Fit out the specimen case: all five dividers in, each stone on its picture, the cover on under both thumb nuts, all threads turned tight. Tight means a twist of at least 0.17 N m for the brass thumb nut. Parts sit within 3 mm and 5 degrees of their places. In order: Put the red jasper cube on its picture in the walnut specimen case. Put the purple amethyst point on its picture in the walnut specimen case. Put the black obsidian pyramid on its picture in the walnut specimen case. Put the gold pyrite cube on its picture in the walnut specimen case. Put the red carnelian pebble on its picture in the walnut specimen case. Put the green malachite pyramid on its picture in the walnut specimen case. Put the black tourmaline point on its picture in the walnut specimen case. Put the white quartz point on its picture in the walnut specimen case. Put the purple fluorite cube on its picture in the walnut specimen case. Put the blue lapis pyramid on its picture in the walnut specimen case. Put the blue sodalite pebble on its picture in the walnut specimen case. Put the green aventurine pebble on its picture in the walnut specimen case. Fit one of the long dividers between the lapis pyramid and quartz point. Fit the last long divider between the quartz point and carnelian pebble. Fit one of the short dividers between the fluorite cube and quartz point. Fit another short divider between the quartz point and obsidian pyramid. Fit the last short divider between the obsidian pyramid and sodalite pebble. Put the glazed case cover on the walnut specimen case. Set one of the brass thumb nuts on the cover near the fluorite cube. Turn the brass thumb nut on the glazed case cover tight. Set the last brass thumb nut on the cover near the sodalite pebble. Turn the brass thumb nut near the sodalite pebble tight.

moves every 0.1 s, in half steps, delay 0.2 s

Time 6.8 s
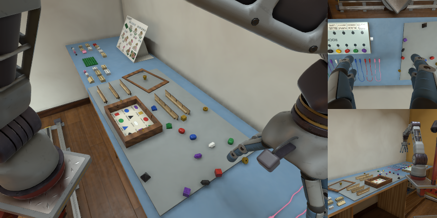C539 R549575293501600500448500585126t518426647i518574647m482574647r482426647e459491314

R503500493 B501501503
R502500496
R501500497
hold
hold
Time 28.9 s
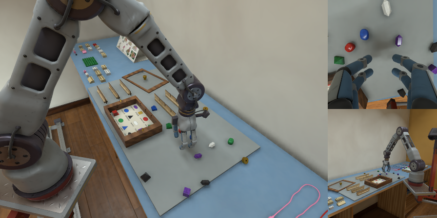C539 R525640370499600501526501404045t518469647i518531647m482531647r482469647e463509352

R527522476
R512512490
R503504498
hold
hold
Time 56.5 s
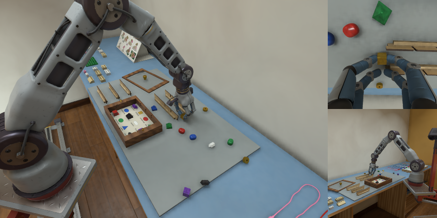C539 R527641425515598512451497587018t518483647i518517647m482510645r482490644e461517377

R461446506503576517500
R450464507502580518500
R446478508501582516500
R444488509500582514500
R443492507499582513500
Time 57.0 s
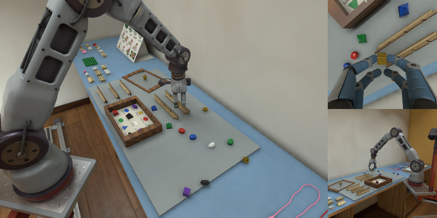C539 R515630426507600506522492597018t518483647i518517647m482510644r482490644e453510375

R443496507496582512500
R441498508496584512500
R441502508495584510500
R441500508494582509500
R441500508492582510500
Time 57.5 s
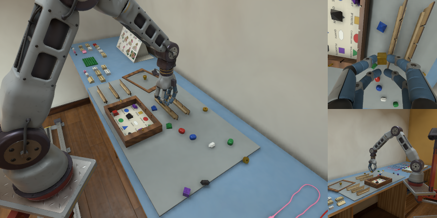C539 R499629428500600500584500554018t518483647i518517647m482510644r482490644e447508377

R441498508491582508500
R443500507488582507500
R443500507487584506500
R440502507487584506500
R439504508486582504500
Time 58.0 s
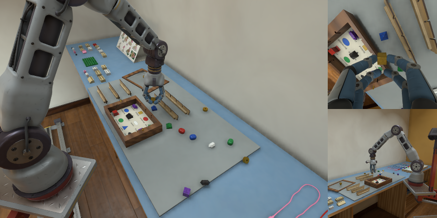C539 R483629430491599495598508479018t518483647i518517647m482510644r482490644e441506379

R437510509483580503500
R437516509482578502500
R448532507484566501500
R464546503488552500500
R480548503493532500500
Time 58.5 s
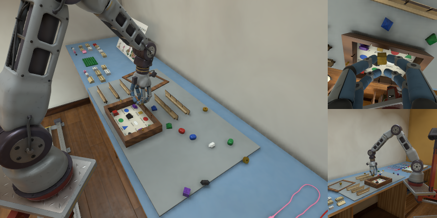C539 R467635431484598489563502422018t518483647i518517647m482510644r482490644e437506383

R492536503497514499500
R498520501
R500506500
hold
hold
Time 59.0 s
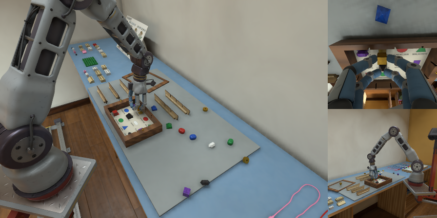C539 R465641432483598489554500416018t518483647i518517647m482510644r482490644e439510387

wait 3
R499510498
R501520497500498500500
R502524499
R502522499
R500516500
R500510500
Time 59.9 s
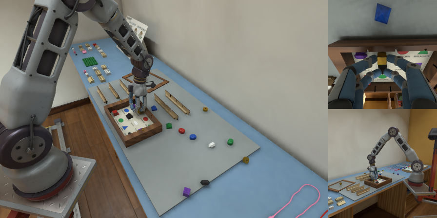C539 R466646431483598489555500416018t518483647i518517647m482510644r482490644e441512390

hold
hold
hold
Rt500502499i500496499
Rt500499500i500499500
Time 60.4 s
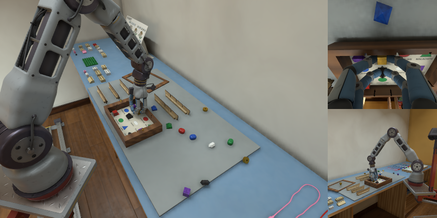C539 R466647431483598489555500416018t518482647i518517647m482510644r482490644e441513390

Ri500501500m500501500r500499500
hold
Rt500499500i500502500m500502500r500498500
Rm500502500r500498500
Rt500497500i500503500m500503500r500497500
Rt500498500m500506501r500494501
Rt500499500m500507502r500493502
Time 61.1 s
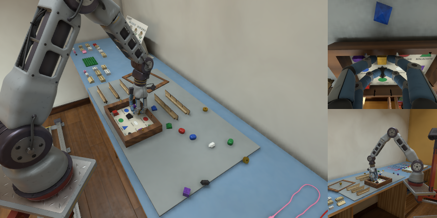C539 R466647431483598489555500416023t518480647i518519647m482512644r482488644e441513390

Rm500506502r500494502
Rm500504501r500496501
Rr500497501
Rm500502500
hold
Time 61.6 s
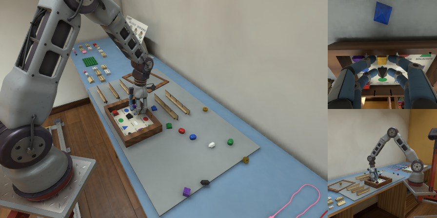C539 R466647431483598489555500416026t518478647i518521647m482521646r482479647e441513390

hold
R500484500t500497500i500503500m500504500r500496500
R502470499t500494500i500507500m500507500r500493500
R515460490500498500500t500491500i500510500m500510500r500490500
R534462479502494499500t500489500i500511500m500511500r500489500
R558472461505488497500i500509500m500509500r500491500
R579484448507482496500
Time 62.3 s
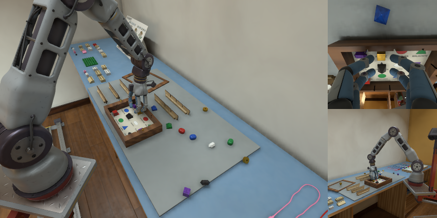C539 R468641430483598489556500417041t518471647i518528647m482528647r482472647e440509385

R589492439508476495500
R591496438511472491500
R593500437511470491500
R594502439508470490500
R592504440508472490500
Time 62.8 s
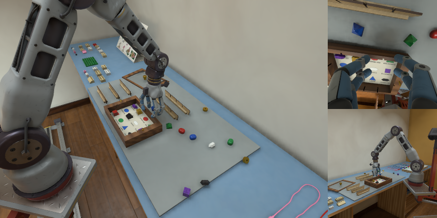C539 R490638415490599494572503430054t518465647i518535647m482535646r482465647e448507375

R590508441508474490500
R584520445506476491500
R571530451505482492500
R550530466501490494500
R529526482
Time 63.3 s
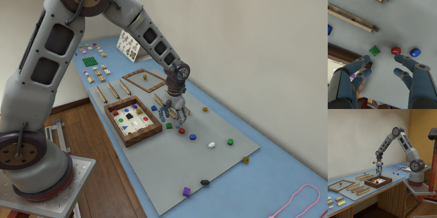C539 R516642399499600500587501451054t518465647i518535647m482535646r482465647e459511367

R512516493
R503504498500500500500
hold
hold
hold
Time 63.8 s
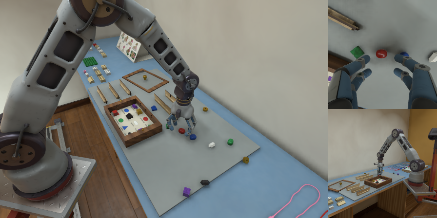C539 R520645396500600500588500453054t518465647i518535647m482535646r482465647e463514367

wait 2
R498514501500502500500t500504500i500496500m500497500r500504500
R499526503t500507500i500493500m500493500r500507500
R499532503500502500500t500510500i500490500m500490500r500510500
R501530502t500511500i500488500m500488500r500511500
R500524500500502500500t500506500i500489500m500489500r500511500
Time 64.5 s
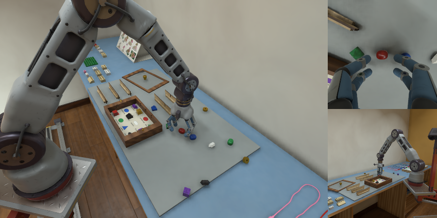C539 R520649397500600500587500451042t518471647i518530647m482530647r482470647e465516368

R500514500t500506500i500494500m500495500r500506500
Rt500504500i500496500m500496500r500504500
Rt500505499i500494498m500495499r500505498
Rt500505498i500492497m500494498r500507498
Rt500506498i500491497m500494498r500507498
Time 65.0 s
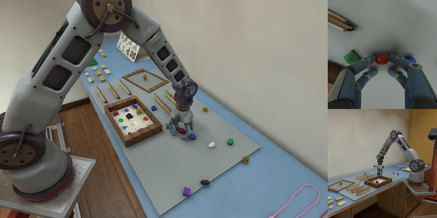C539 R520653397500600500587500451025t518480647i518521647m482520647r482480647e467518369

hold
R500498500
R498486501
R495470503500502500500
R489450505500506500500i500493498m500501500r500499500
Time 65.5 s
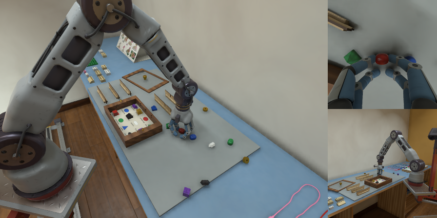C539 R520653397500600500587500451023t518480647i518519646m482514645r482488645e466517369

R480438510500510500500t500505499i500494499
R458442519500516500500t500504499m500501501r500498501
R435456529500520500500
R419472537500524500500i500494499m500501501r500498501
R408488541500528500500t500503499i500495498m500502500r500498500
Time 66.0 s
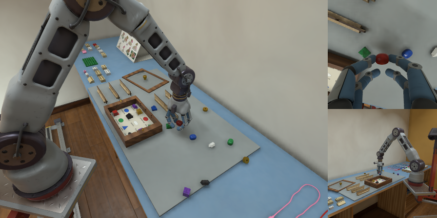C539 R511638401500600500581500441023t518480647i518520647m482515645r482486645e454508367

R401496545498530501500t500502499i500496498m500502500r500497500
R401500545500528500500m500503500
R404504543500528500500i500496499m500501500
R410508540501526502500t500505498i500493498m500497499r500503499
R429518533501518502500t500506498i500492498m500496499r500504499
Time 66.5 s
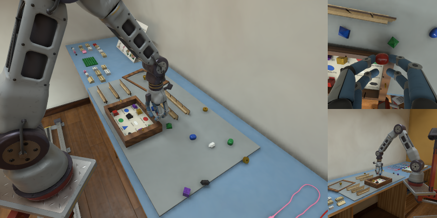C539 R487637411501600500565499424024t518480647i518520646m482517646r482483646e440502371

R449528525501512502500m500496499r500504499
R469532515
R485528507500502500500
R494518501
hold
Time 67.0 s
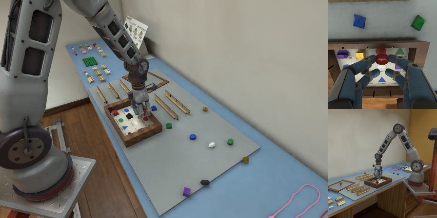C539 R472643418500600500554500416023t518480646i518520647m482514645r482487645e437503377

R500500500
hold
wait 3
R502510499
R503520501500502500500
R501524502
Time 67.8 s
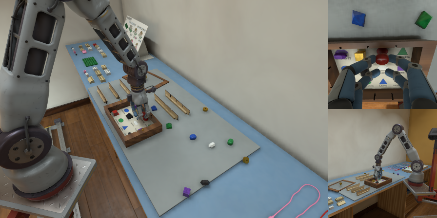C539 R472645418500600500554500416023t518480646i518520647m482513644r482487645e438504378

R500522500
R500516500
R500508500
hold
hold
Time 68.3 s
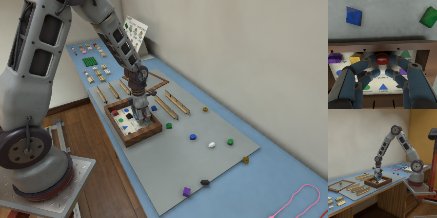C539 R472650419500600500553500415023t518480646i518520647m482513644r482487645e440507381

hold
Rt500503499i500496499
Rt500499500i500499500
Ri500501500m500501500r500499500
Rt500499500
Ri500501500m500502500r500498500
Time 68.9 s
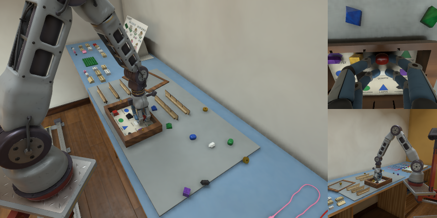C539 R472650419500600500553500415026t518479647i518521647m482514644r482487645e440507381

Rt500499500i500501500m500502500r500498500
Rt500496500i500504500m500504500r500496500
Rt500497500m500505501r500495501
Rm500506501r500493501
Ri500501500m500506502r500494502
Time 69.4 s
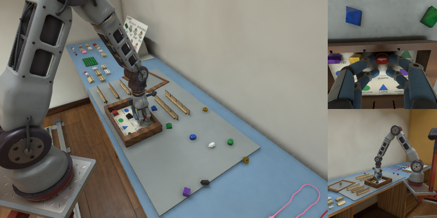C539 R472650419500600500553500415032t518476647i518524647m482517645r482483645e440507381

Rm500505501r500495501
hold
hold
R500488500t500497500i500503500m500504501r500496501
R503474501t500494500i500506500m500507501r500493501
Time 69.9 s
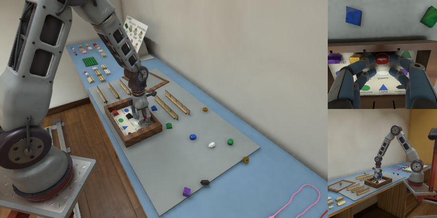C539 R472650419500600500553500415033t518476647i518525647m482524646r482476646e440507381

R511458498500502500500t500491500i500509500m500510500r500490500
R523450495500508500500t500492500i500508500m500509500r500491500
R543456490500516500500
R563472487498522501500
R581486482498530501500t500499500
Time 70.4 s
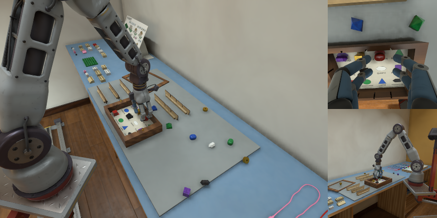C539 R479639417500600500546500411053t518465647i518534647m482535647r482466647e438502375

R592494480500536500500
R596502480500538500500
R593510479499536498500
R578520482499528498500
R558528487502520499500
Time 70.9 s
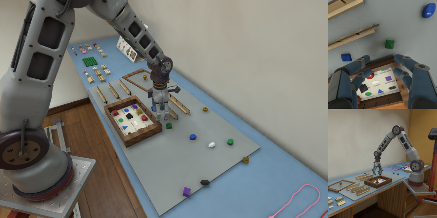C539 R503639412500600500515500401054t518465647i518535647m482535647r482465647e450508373

R538530493502512499500
R521526496499504498500
R508516497
hold
hold
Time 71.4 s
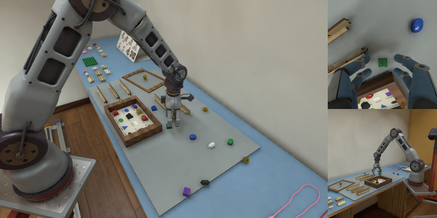C539 R511645410500600500508500400054t518465647i518535647m482535647r482465647e458513374

hold
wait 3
R500514500501500497500t500504500i500496500m500496500r500504500
R498528501t500507500i500493500m500493500r500507500
R498536501501500497500t500510500i500490500m500490500r500510500
R500534500t500511500i500488500m500488500r500512500
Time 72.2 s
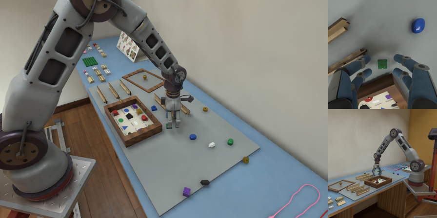C539 R511649410502600500508500400045t518470647i518531647m482531647r482469647e459514375

R500526500t500511500i500488500m500488500r500512500
R500516500t500505500i500495500m500495500r500505500
Rt500504499i500493498m500493498r500507498
Rt500503499i500495498r500506498
Rt500503499i500495498m500493498r500507498
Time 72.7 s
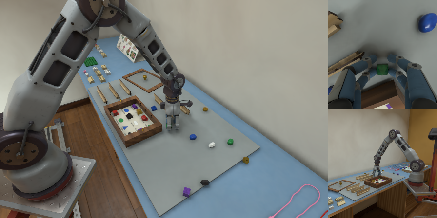C539 R511653411502600501509500400022t518481647i518519647m482521647r482479647e461517376

Rm500494499r500506499
hold
Rt500501500
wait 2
R500504500
R499498498499500498500
R499486498499498498500
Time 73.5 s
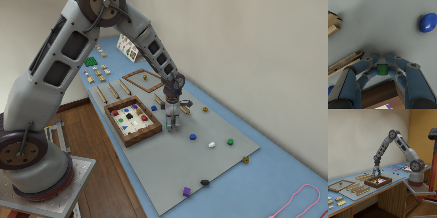C539 R511653411502600501509500400014t518484646i518514645m482521646r482480646e461517376

R497470499500490500500
R493450500500466500500
R486440500500440500500
R474446500498426501500
R463460497498420501500
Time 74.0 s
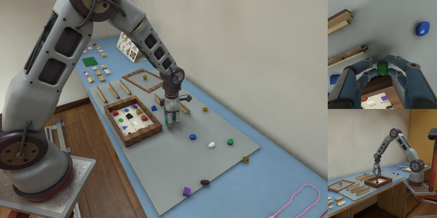C539 R508642410502600501539500408014t518484646i518514645m482520647r482480647e456511373

R456474497498418501500
R451484498498418501500
R448492497499418503500
R447494495499418503500
R446498496499420503500
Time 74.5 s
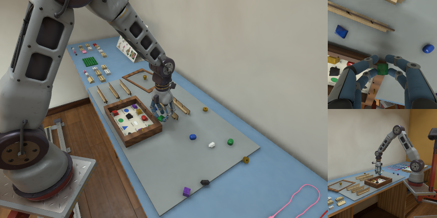C539 R497637409502600500589499454014t518484646i518514645m482520647r482480647e446504370

R446500496501420502500
R446504496501418502500
R446508496501420502500
R451518498498430501500
R460526497498444501500
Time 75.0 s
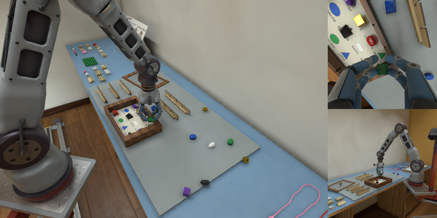C539 R482638408500600501596499527014t518484646i518514645m482520647r482480647e439501369

R475532497501466502500
R487530499501484502500
R494520499
hold
R500500500500500500500
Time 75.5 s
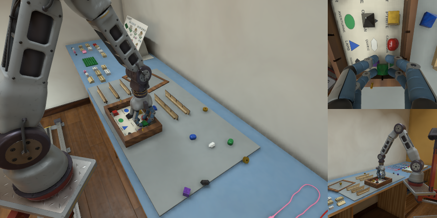C539 R476645408500600500584500554014t518484646i518514645m482520647r482480647e440502372

hold
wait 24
R499510498
R501520497
R501524497
R500520500
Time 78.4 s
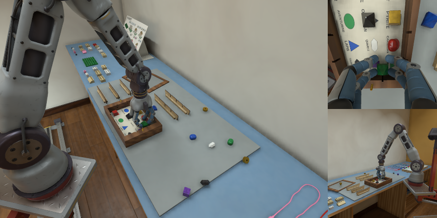C539 R476647408500600500584500554014t518484646i518514645m482520647r482480647e441503374

R500514500
R500510500
hold
hold
hold
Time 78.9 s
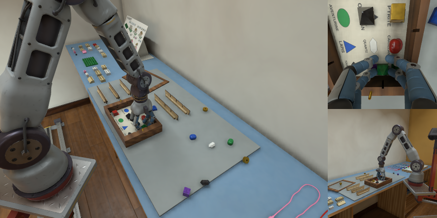C539 R476651407500600500584500554014t518484646i518514645m482520647r482480647e443505375

hold
hold
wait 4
Rt500498500i500502501m500496499r500504499
Rt500495500i500506501m500500499r500500499
Rt500492501i500509502m500503500r500496500
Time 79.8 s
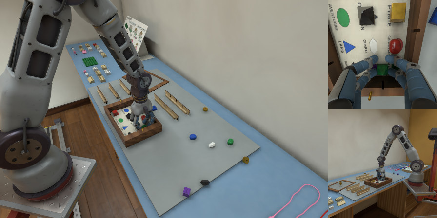C539 R476650407500600500584500554014t518484646i518514645m482521647r482480647e443505375

Ri500508501m500503500r500496500
Rm500503500
hold
Rm500501500
hold
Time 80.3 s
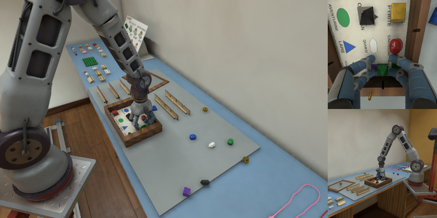C539 R476650407500600500584500554031t518476647i518524647m482524646r482476647e443505375

hold
R500492500
R500482500
R500472500
R500466500
R500468500
R500478500
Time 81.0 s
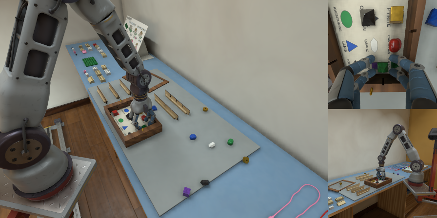C539 R476645407500600500584500554031t518476647i518524647m482524646r482476647e440502372

R500490500
hold
hold
R494496494496474500500t500504500i500497500m500497500r500504500
R488492489492448498500t500505500i500495500m500496500r500505500
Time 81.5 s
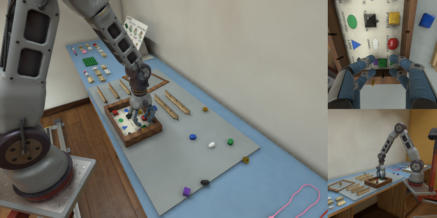C539 R476642407500600500584500554031t518476647i518524647m482524646r482476647e438501371

R484492486488432500500t500505500m500495500r500505500
R484496486485424502500t500505500i500495500m500496500r500505500
R487498487484420505500t500505500i500495500m500496500r500505500
R487500487485420507500t500505500i500495500m500496500r500505500
R487502487485420510500t500505500i500495500m500496500r500505500
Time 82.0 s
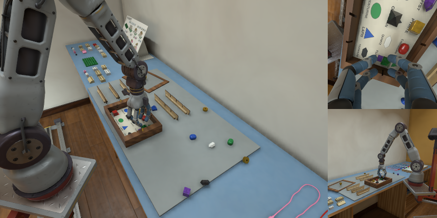C539 R472641404502599489537509592017t518484647i518518647m482519646r482483647e435500372

R487504487483420511500t500505500i500495500m500496500r500505500
R488508489484422512500t500505500i500495500m500496500r500505500
R489512490483424515500t500505500i500495500m500495500r500505500
R490520492485426517500t500505500i500495500m500495500r500505500
R495530496486434516500t500504500i500495500m500495500r500505500
